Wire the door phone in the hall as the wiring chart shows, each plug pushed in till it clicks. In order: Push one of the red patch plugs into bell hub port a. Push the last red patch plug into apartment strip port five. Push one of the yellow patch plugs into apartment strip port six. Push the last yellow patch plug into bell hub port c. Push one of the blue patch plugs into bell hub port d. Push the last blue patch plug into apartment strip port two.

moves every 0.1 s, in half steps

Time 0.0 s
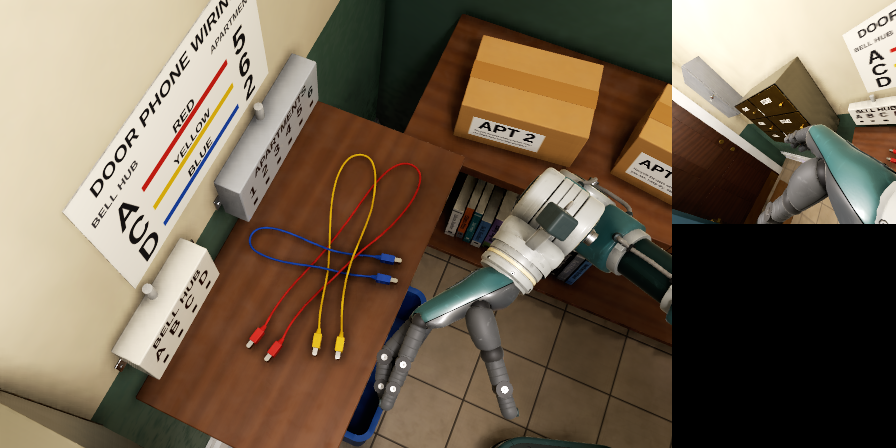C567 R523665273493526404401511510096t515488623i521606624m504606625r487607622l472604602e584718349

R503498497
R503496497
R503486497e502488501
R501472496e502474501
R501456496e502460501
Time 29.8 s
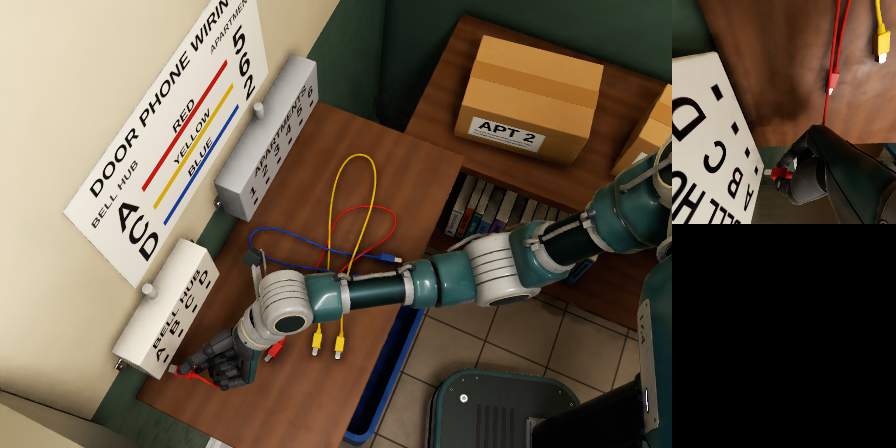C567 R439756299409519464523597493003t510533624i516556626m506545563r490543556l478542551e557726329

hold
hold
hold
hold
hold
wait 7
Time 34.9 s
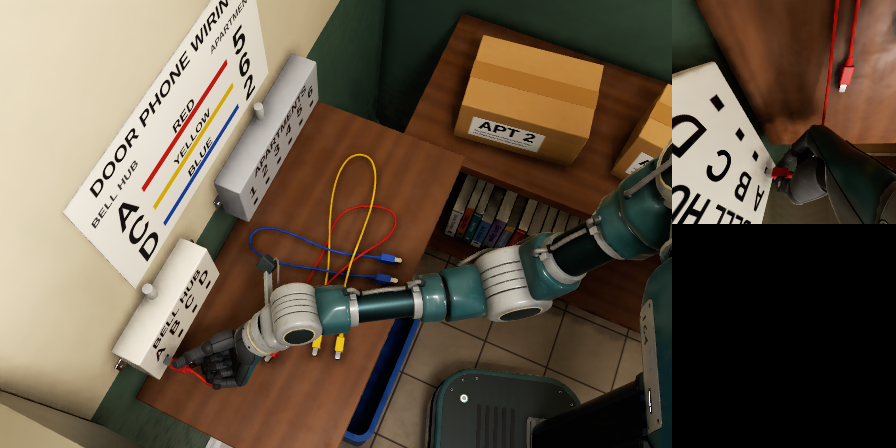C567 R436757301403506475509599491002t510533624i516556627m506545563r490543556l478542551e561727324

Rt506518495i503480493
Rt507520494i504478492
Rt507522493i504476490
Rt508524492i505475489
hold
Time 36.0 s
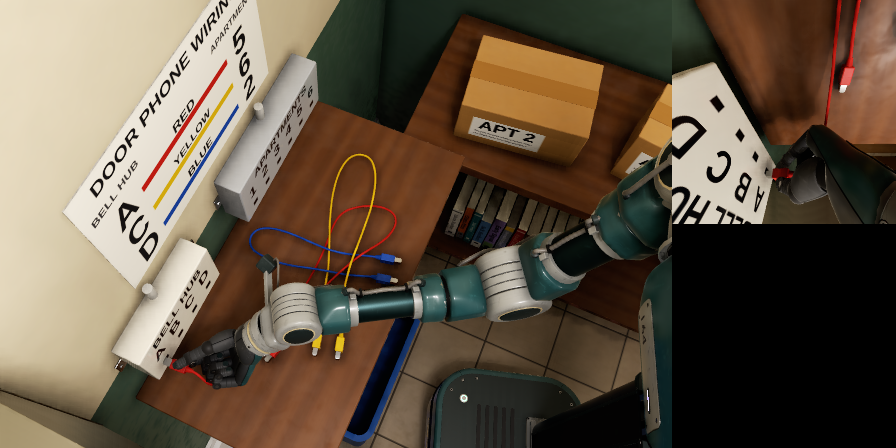C567 R437757301403506475509599491002t508533624i516555626m506545563r490543556l478542551e561728324

R511496491
R513500492t508521494i504479492
R513500492499500502500t507515496i502485495
R511500493t507513497i502487496
hold
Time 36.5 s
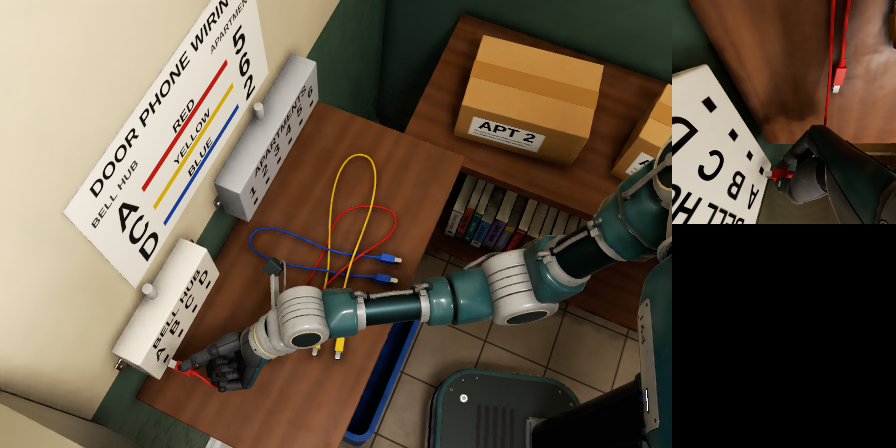C567 R439757300403505475508599491002t509533625i516555627m506545563r490543556l478542551e564729323

Rt507514497
hold
hold
hold
hold
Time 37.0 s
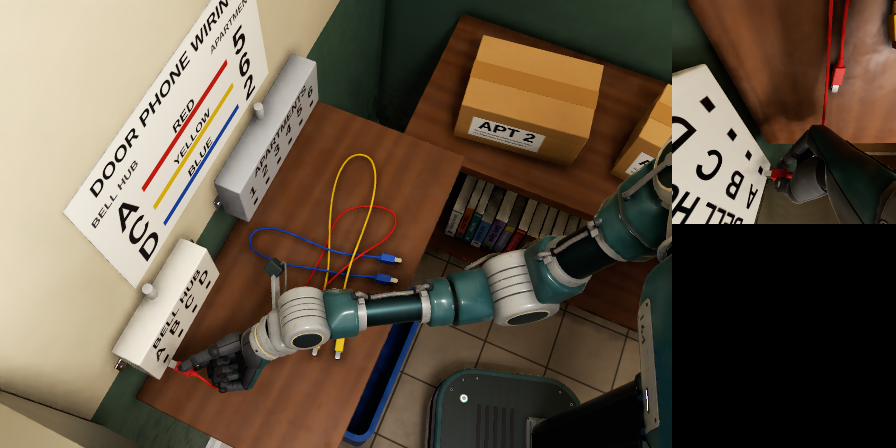C567 R439756300403505475508599491003t510532625i516555626m506545563r490543556l478542551e564729322

hold
hold
hold
hold
hold
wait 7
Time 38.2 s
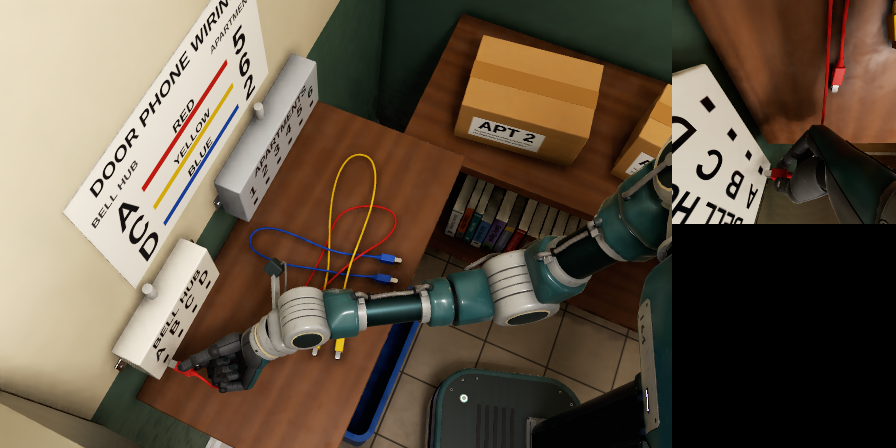C567 R439756300403505475508599491003t510532625i516555626m506545563r490543556l478542551e564729322

hold
hold
hold
hold
hold
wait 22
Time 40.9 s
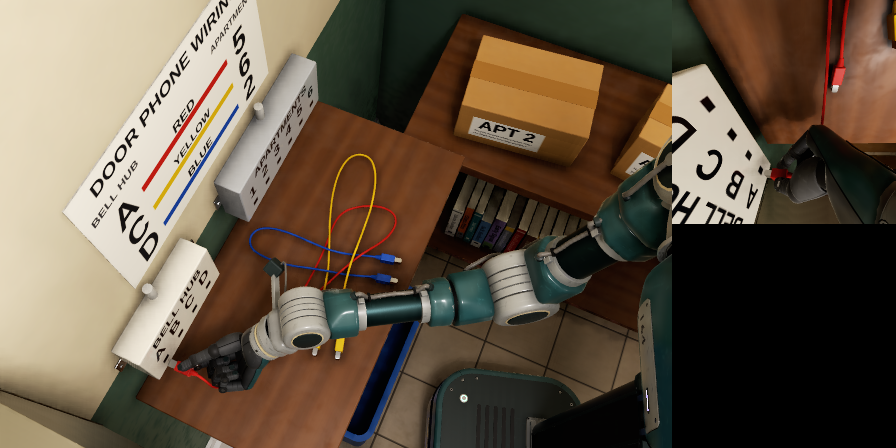C567 R439756300403505475508599491003t510532625i516555626m506545563r490543556l478542551e564729322

hold
hold
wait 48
R500504500497504503500
R497508503494506504500
R497506503494506504500
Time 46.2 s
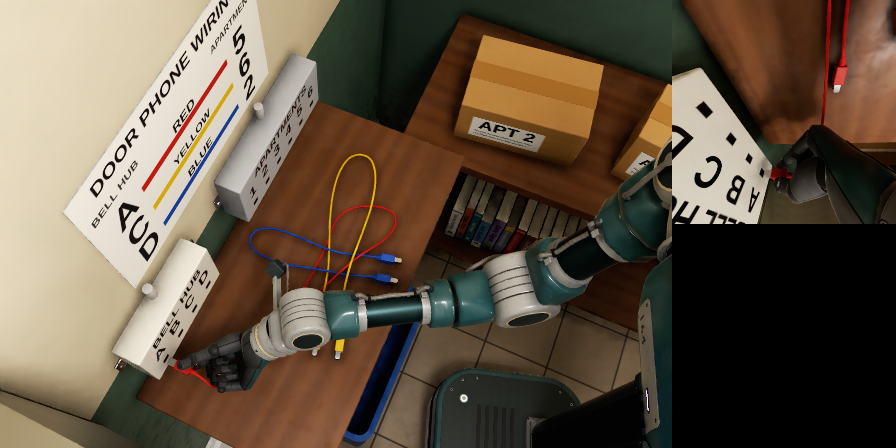C567 R438757301403503478505599488003t510532625i516555626m506545563r490543556l478542551e564729322

R495500503
R495500503
R491498503
R491498503
R491496503
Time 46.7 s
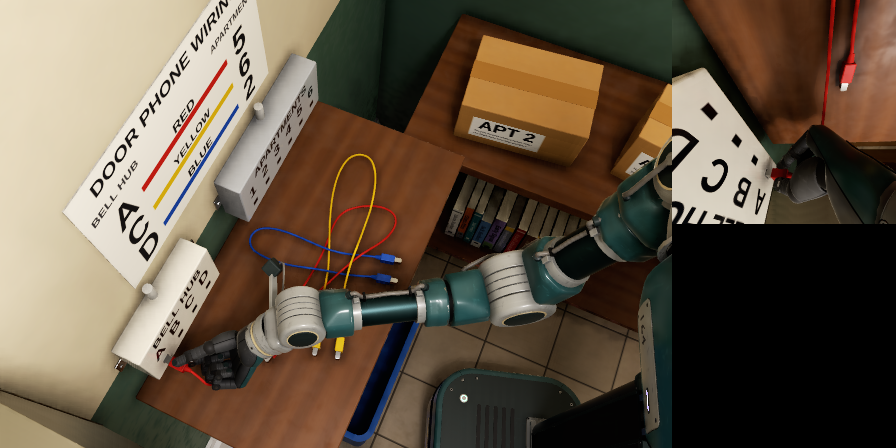C567 R436758302402502478505599487003t510532625i516555626m506545563r490543556l478542551e563728322

R491494503t506516496i503485495
R489494503t506518495i503483494
Rt506520494i503481493
Rt506522493i503479492
R496494501t507524492i504477491
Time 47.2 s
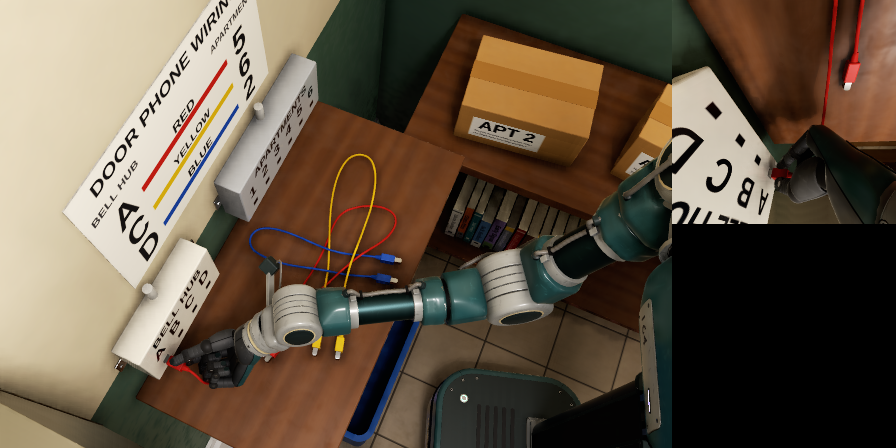C567 R435757302402502478505599487002t510532625i516554626m506545563r490543556l478542551e561728322

Rt507526491i504475489
hold
hold
R493494502t508530488i505470486
R491494503t508531488i504469485
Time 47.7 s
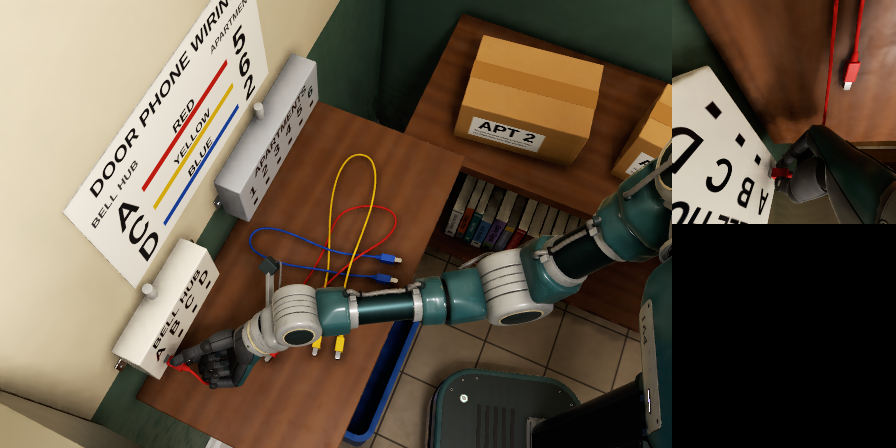C567 R435757302402502478505599487002t510533625i517555627m506545563r490543556l478542551e561727322

R488494504t508532487
R486492504500500500500
R484490505499500497500
R484490505497500495500
R481490506502498501500
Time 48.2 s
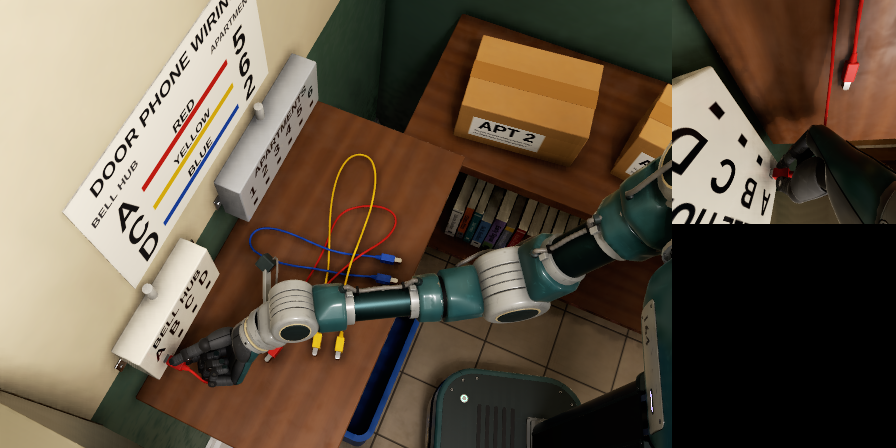C567 R435757303403505477509599486001t508534624i516555627m506545563r490543556l478542551e560727323

R479490508504496508500e487496519
R479492508504500512500e490496511
R477490507504508512500e492496493
R478488503501510504500e489492475
R475488505499508497500e483490474
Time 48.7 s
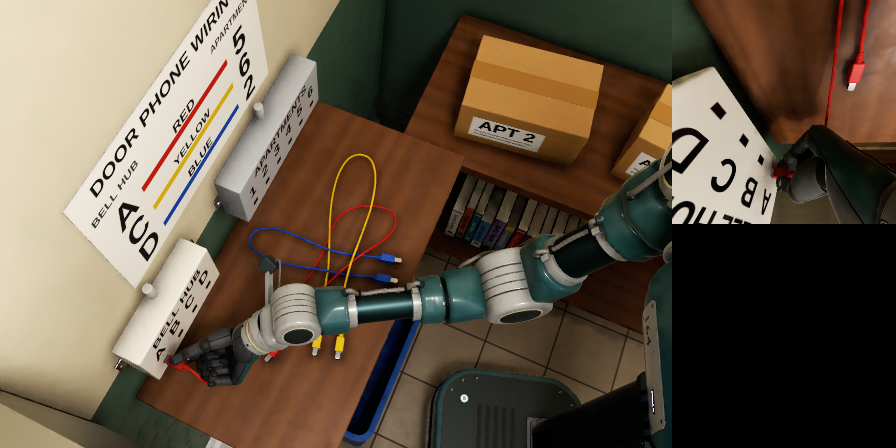C567 R435757303402502479504599487001t508535624i516556627m506545563r490543556l478542551e560727323

R475488506499504497500e480488491
R474490508502498501500e479490512
R476490509
hold
hold
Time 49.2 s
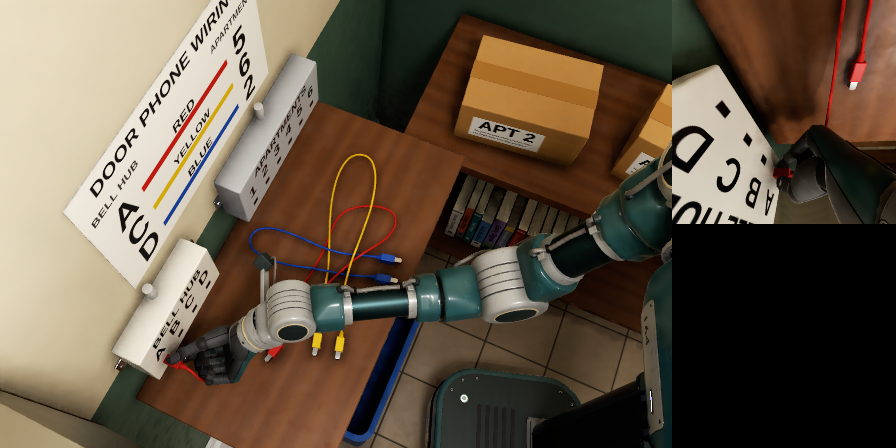C567 R433757303403503478506599487000t508535624i516556627m506545563r490543556l478542551e559726323

hold
R482490505
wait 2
R489492503
R494492500e500500506
R499494497
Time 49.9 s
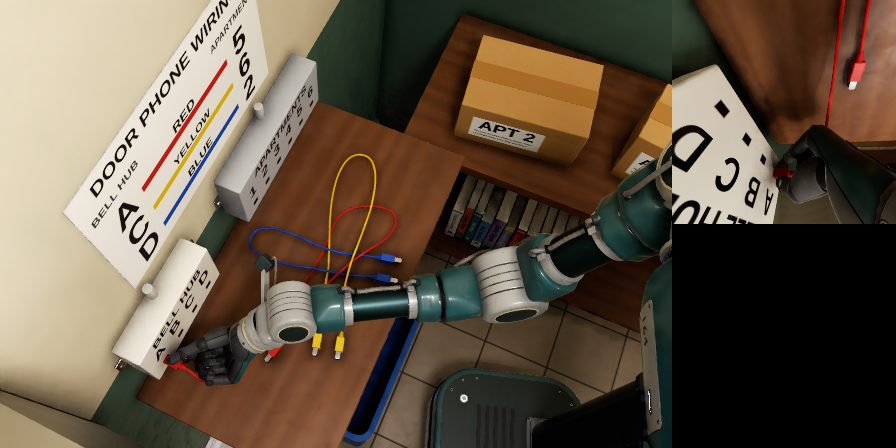C567 R434757303402503478506599487001t508535624i516556627m506545563r490543556l478542551e559727323

R503494497
R506494496
R508496496
hold
R505496497499500502500
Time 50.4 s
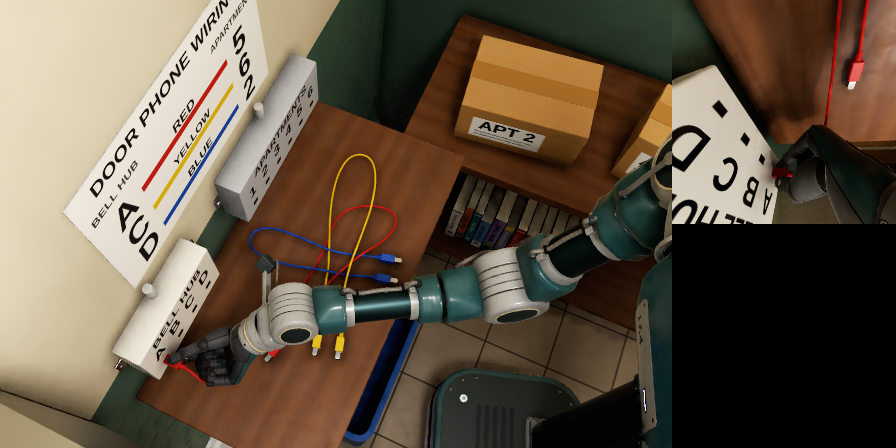C567 R434757303402503479505599487001t510534625i517556627m506545563r490543556l478542551e561727323

hold
hold
Rt508530488
Rt507522492i503477490m500500503r500499502l500499501
Rt506505498i500496497m500499506r500499504l500499503
Rt505494500i498510499m500499510r500497507l501498507
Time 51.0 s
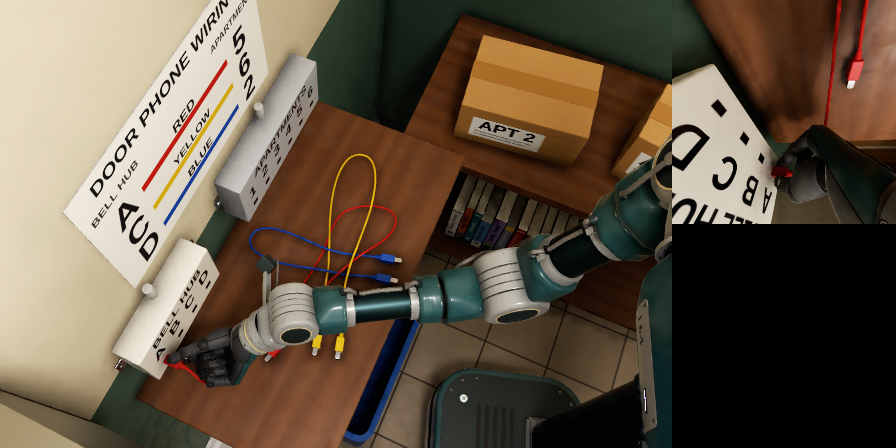C567 R434757303402502478505599487002t511534624i517558627m506544567r490542558l478540553e561727323

Rt505491500i498513499m500499508r500498508
Rt504491500i498511498m500500502r500499507
Rt501495500i499506499m500500502r500501505l500500502
Ri499500500m500500502r500501504l500500502
Rt499501500m500500502
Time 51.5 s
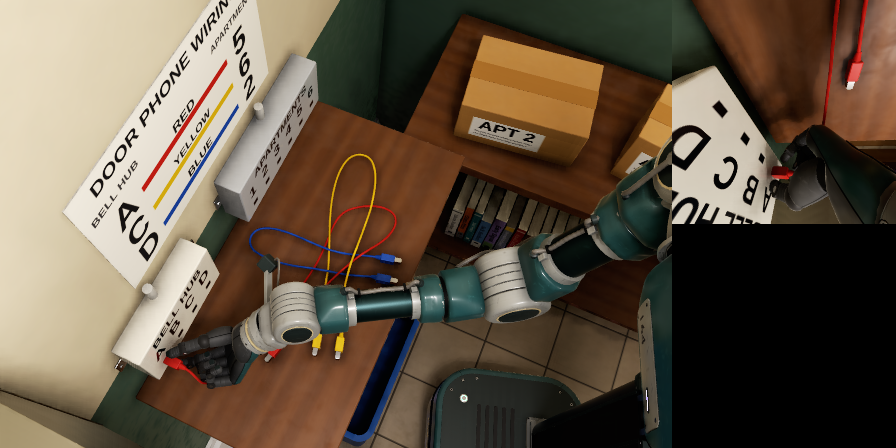C567 R434757303402502478505599487016t516525624i515569625m506543574r490540567l479539559e561727323

Rm500500501
hold
Rr499500500
hold
hold
Rr500500499
R503500497
hold
Rr500500499
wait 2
R518498502r501500499
R536496512502498501500
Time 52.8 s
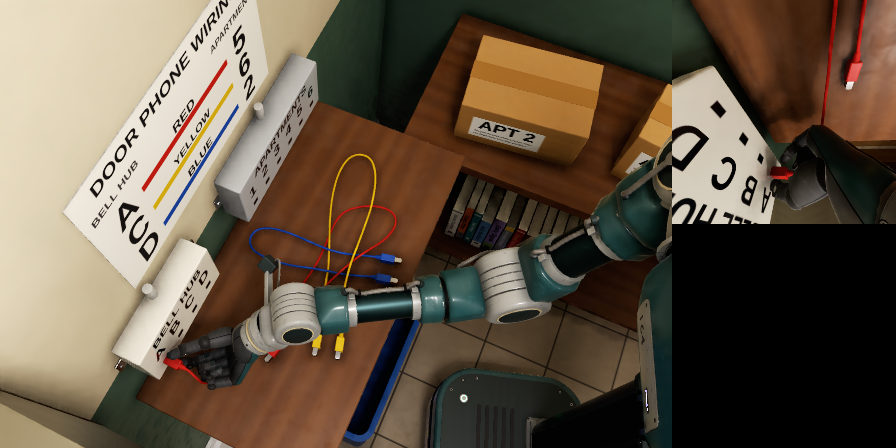C567 R435757303402502478505599487014t515526624i515568626m506543574r490540566l479539560e562728323

R553494530510492503500r501501500e548520539
R559490545519486506500r500501500e552518566
R555490552529478509500
R547490549536470512500r499500500
R536492543540466513500
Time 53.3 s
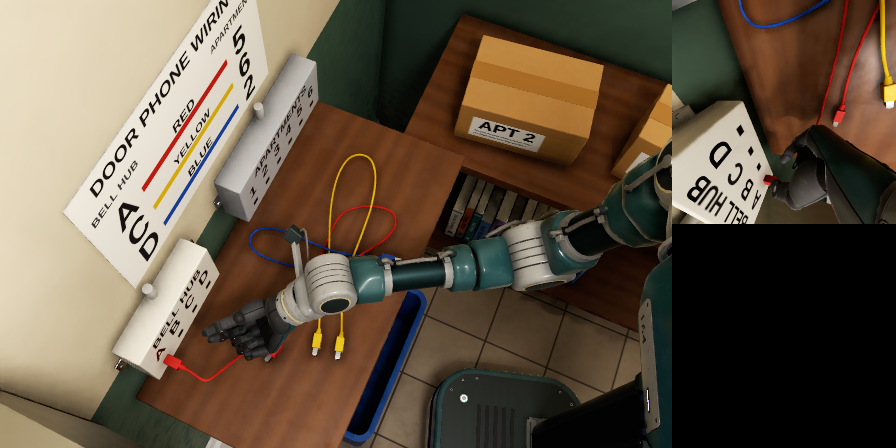C567 R449755313407502464500600506014t515526624i515568626m506543574r490541566l479539560e574732339

R527492538540466513500
R521492532540466513500e512484573
R518492529540466513500
R515494524539466515500
R513494523539466515500
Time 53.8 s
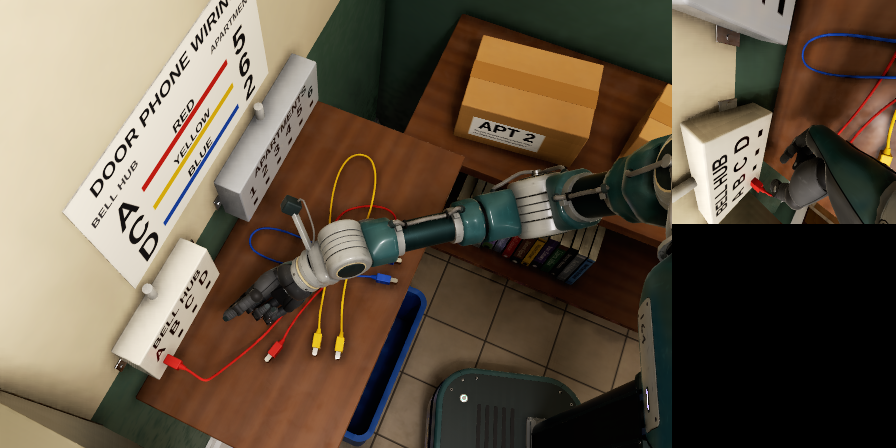C567 R454753321421509440482591537014t515526624i515568626m506543574r490540566l479539560e577728358

R513496519540466513500
R511494516540466513500
R511498512542466514500
R507496511542468514500
R508500507540468513500e486464548
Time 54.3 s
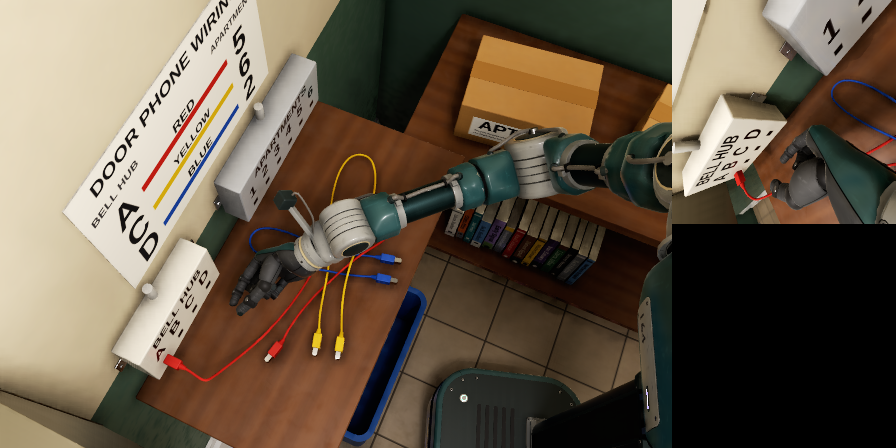C567 R457753325440525424457570558014t515526624i515568626m506543574r490540566l479539560e576720372

R507498504540468513500
R508502502542468514500
R507502498542468514500
R508504494542470514500
R510506489544470514500
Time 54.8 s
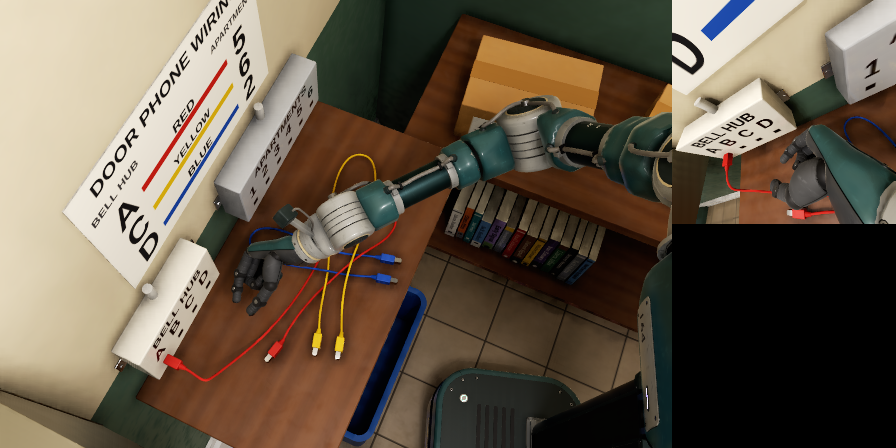C567 R459755326457547423433541562014t515526624i515568626m506543574r490540566l479539560e573713380

R512510483544472514500
R516516476544474514500
R522526465544480514500
R531536457540486513500e513528473
R538546456530496510500e525536464
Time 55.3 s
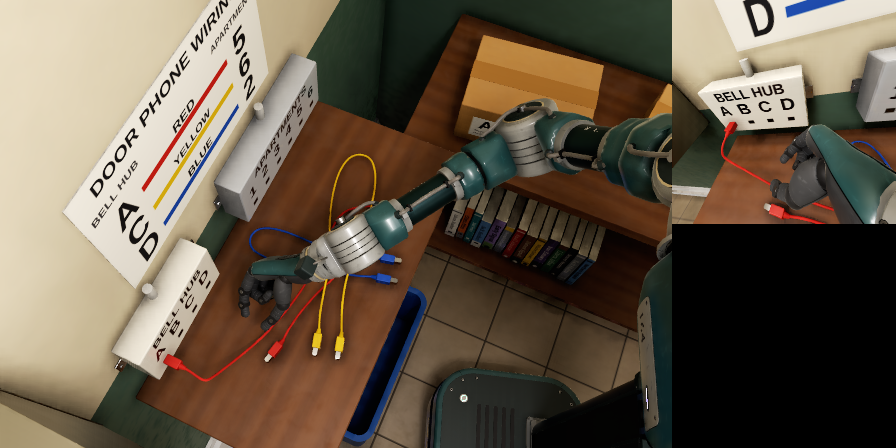C567 R464761320465570438418509556014t515526624i515568626m506543574r490540566l479539560e573715377

R540548461521502507500
R535546471511504504500
R525540483
R513528492501502503500
R508516494
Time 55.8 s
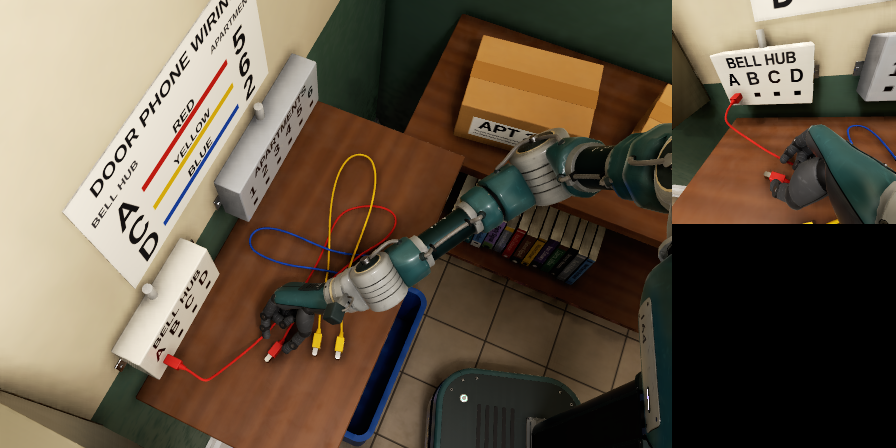C567 R471772314461574445418500558014t515526624i515568626m506543574r490540566l479539560e580722369

R503506497
hold
hold
hold
hold
R501506498500502500500
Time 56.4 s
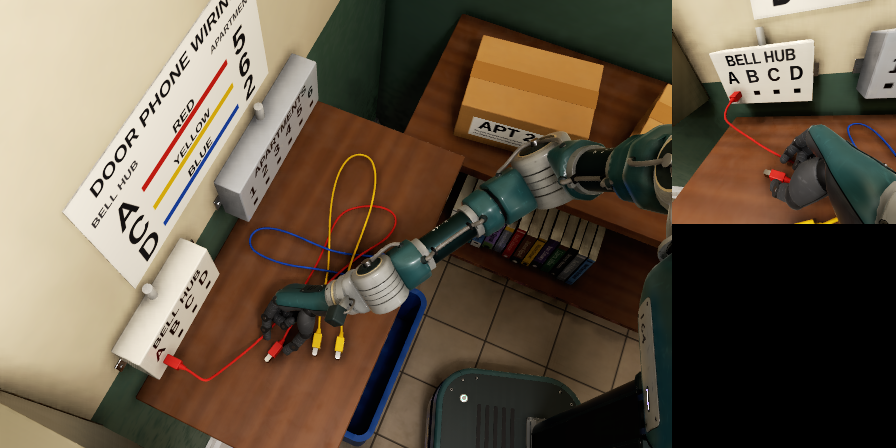C567 R472773314461574445418500558014t515526624i515568626m506543574r490540566l479539560e580723368

R501514498
R501520498501502498500
R501522498
R501520498
R503516499
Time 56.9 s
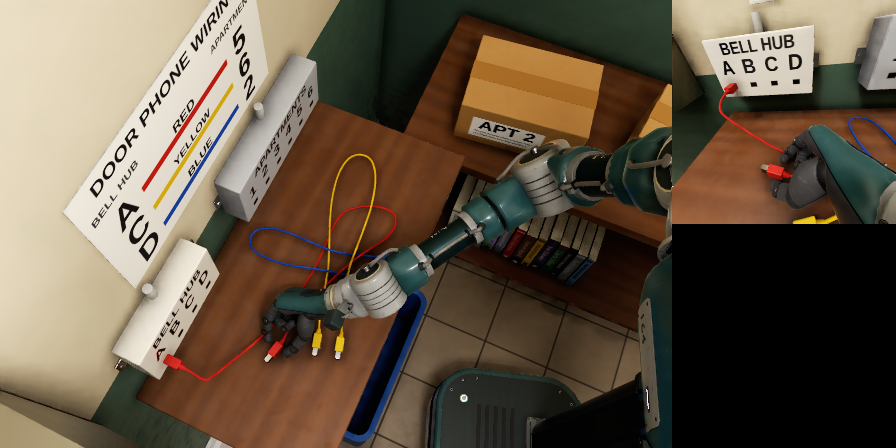C567 R471778314461575446419500559014t515526624i515568626m506543574r490540566l479539560e580724366

R503508499
hold
hold
Rt499505500i500494500
hold
Ri501493500
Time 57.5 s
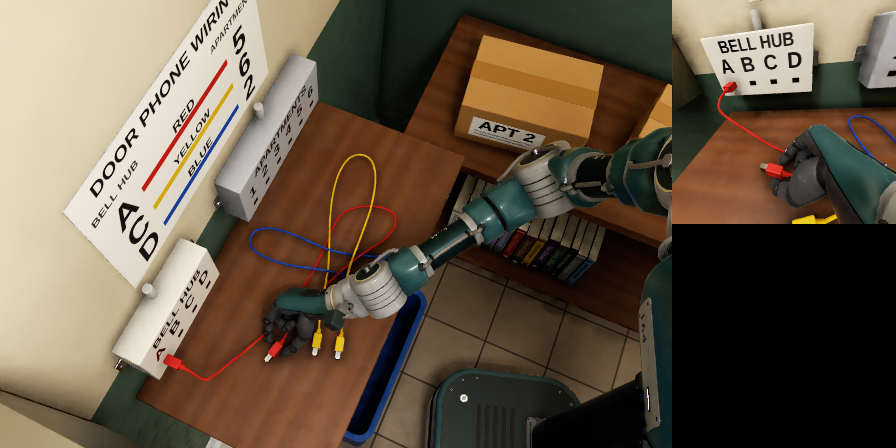C567 R472779315461575446419500559010t515529624i515564626m506543574r490540566l479539560e581725365

Rt500504500i501493500
Rt500504500i501493500
Rt499505500i500493500
Rt499501499i500496499
Rt500508497i502490496m500500499r500500499l500500499
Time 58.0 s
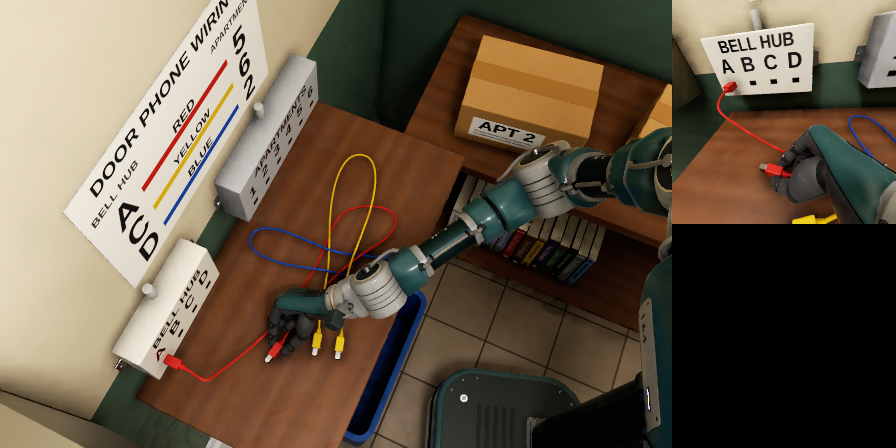C567 R472779314461575446419500559004t516532625i516558627m506543574r490540566l479539560e581725365

Rt501516495i503484493m500500497r500500497l500500497
Rt501521492i503480491l501500497
Rt501521493i503482492m500500497r500500497
Rt501518494i503484494m500500497r500500497l501501497
Rt500511497i502490497m500500497
